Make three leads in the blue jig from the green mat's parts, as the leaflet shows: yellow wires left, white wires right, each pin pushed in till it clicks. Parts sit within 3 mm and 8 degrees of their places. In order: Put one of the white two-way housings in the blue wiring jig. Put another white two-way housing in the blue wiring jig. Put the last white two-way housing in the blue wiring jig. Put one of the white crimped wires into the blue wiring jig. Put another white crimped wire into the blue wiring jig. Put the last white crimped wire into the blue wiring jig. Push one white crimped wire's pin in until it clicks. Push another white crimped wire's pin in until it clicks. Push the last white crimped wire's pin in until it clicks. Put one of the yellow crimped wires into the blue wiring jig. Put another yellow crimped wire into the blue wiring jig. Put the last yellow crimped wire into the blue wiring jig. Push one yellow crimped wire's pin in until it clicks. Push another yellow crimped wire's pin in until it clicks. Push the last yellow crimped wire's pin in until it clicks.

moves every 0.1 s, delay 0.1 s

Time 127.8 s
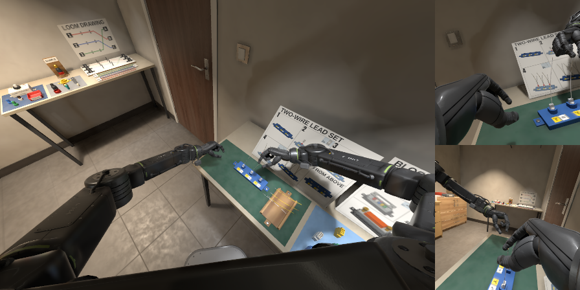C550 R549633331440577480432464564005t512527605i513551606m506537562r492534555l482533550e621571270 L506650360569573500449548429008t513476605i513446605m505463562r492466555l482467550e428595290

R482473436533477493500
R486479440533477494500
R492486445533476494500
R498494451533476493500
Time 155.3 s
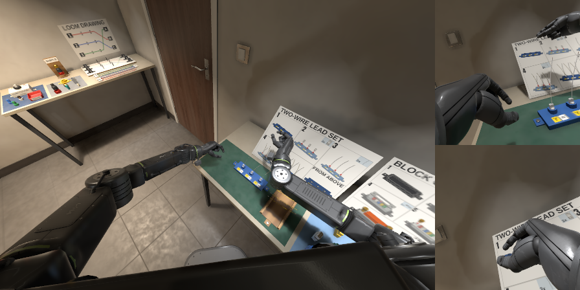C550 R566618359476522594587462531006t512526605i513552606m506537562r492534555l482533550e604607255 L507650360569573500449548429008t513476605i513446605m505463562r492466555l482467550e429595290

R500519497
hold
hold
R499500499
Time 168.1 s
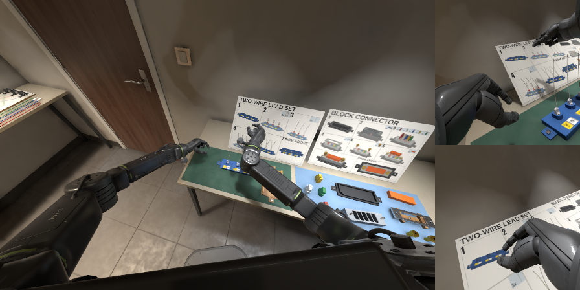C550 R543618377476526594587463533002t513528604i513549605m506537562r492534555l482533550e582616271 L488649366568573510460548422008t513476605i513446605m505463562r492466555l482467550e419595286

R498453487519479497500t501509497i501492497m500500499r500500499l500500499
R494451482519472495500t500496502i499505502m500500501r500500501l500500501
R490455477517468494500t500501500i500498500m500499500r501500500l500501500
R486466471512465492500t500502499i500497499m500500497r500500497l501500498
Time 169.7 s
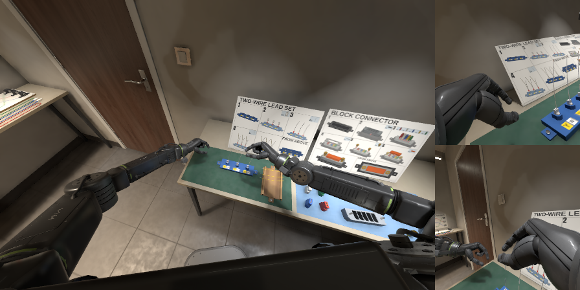C550 R534623335419558511488466593000t513530605i514549606m505537562r492534555l482533550e623577262 L488649366568573510460548422008t513476605i513446605m505463562r492466555l482467550e419595287

R534561468482495469500
R544556477485501469500
R553550487489507468500
R561539499495515470500e501510476
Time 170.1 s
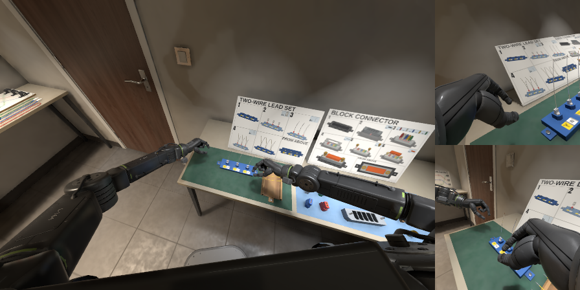C550 R546643325441580494476490597000t513530605i514549606m505537562r492534555l482533550e624576257 L488649366568573510460548422008t513476605i513446605m505463562r492466555l482467550e419594287

R566529508501521472500e499514472
R567520514506524474500
R564516517508524476500
R550519514507519482500
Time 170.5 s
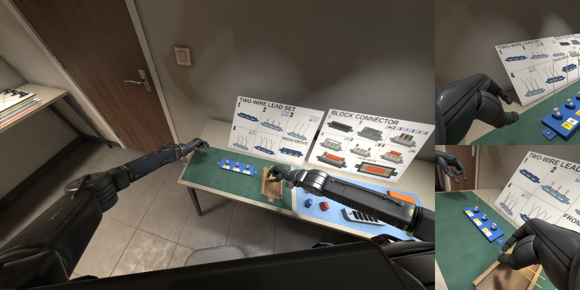C550 R566653327466594502494495600000t513530605i514549606m505537562r492534555l482533550e624580249 L488649366568573510460548422008t513476605i513446605m505463562r492466555l482467550e419595287

R533523510505514487500
R517525505
R507523502
R501515501
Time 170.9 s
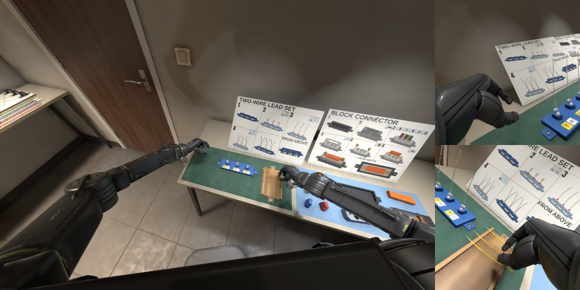C550 R577659331479597511507491599000t513530605i514549606m505537562r492534555l482533550e621587245 L488649366568573510460548422008t513476605i513446605m505463562r492466555l482467550e419595287

R500508500
hold
hold
hold
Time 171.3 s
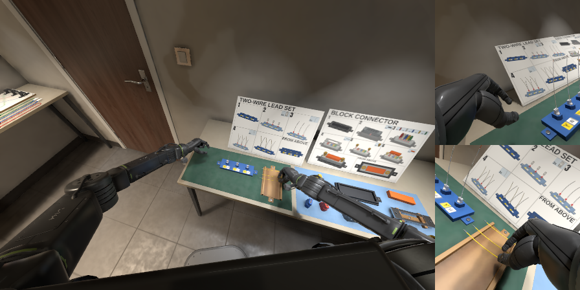C550 R578663332481597511508490599000t513530605i514549606m505537562r492534555l482533550e619590245 L488649366568573510460548422008t513476605i513446605m505463562r492466555l482467550e419595287

hold
R499503498501500500500
R500508497501499501500
R500511497
R500512498
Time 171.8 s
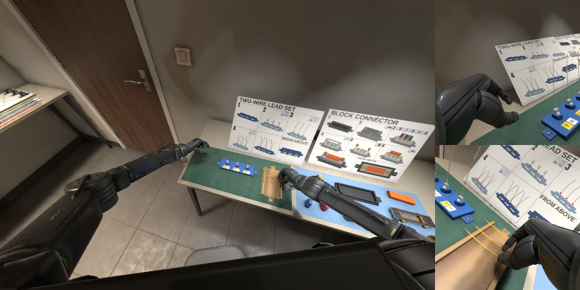C550 R578665331480597512507489599000t513530605i514549606m505537562r492534555l482533550e618591244 L488649366568573510460548422008t513476605i513446605m505463562r492466555l482467550e419595287

R500510499
R500508499
hold
hold
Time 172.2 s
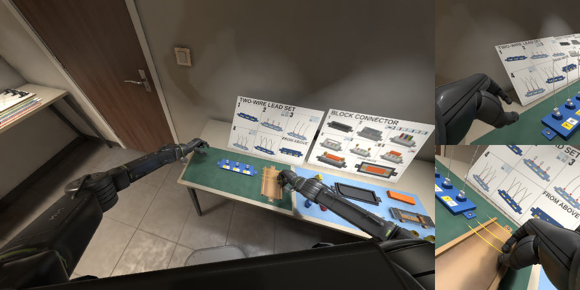C550 R579668331480597512507489599000t513530605i514549606m505537562r492534555l482533550e617593244 L488649366568573510460548422008t513476605i513446605m505463562r492466555l482467550e419595287

R499500499
hold
hold
Rt499506500i500494500
hold
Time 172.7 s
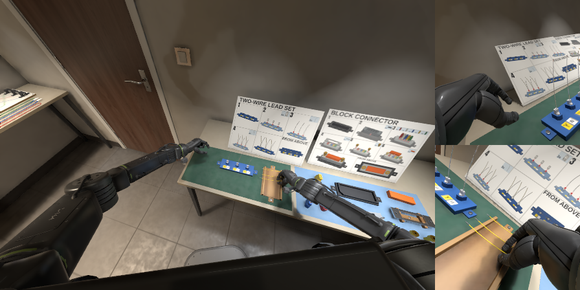C550 R578669331480597512507489599000t513531605i514549606m505537562r492534555l482533550e617593244 L488649366568573510460548422008t513476605i513446605m505463562r492466555l482467550e419595287

Rt500506500i501493499
Rt501502499
Rm500500499r500500499l500500499
Ri500498499
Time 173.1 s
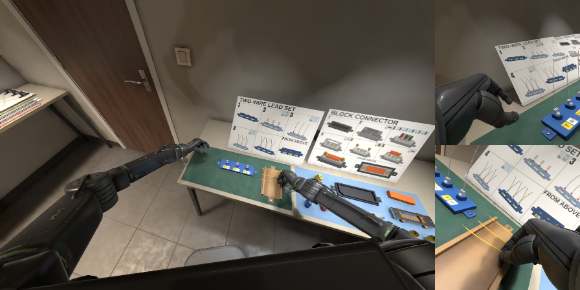C550 R578669331480597512507489599000t513533605i514544606m505537562r492534555l482533550e617593244 L488649366568573510460548422008t513476605i513446605m505463562r492466555l482467550e419595287

hold
hold
R499495499
R499491499
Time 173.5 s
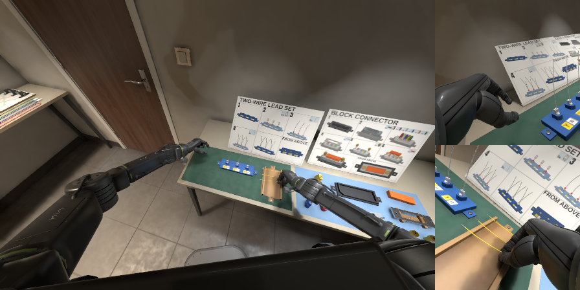C550 R578669331480597512507489599000t513532605i514542605m505537561r492534555l482533549e617593244 L488649366568573510460548422008t513476605i513446605m505463562r492466555l482467550e419595287

R499487499
R499485498
R499488498
hold
